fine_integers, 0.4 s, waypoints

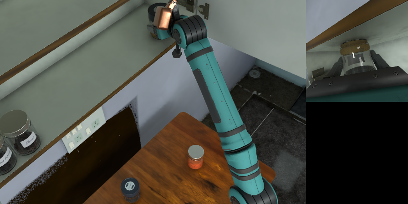R 808 -79 1490, 89 -10 -44, 11 99 0, 78. Camera -3 420 2192, 57 -31 -77, -53 -84 -6
80846,-7872,148988,1089,20274,-663,7766

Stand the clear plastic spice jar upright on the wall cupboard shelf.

80979,-7881,148694,1089,20274,-661,10966
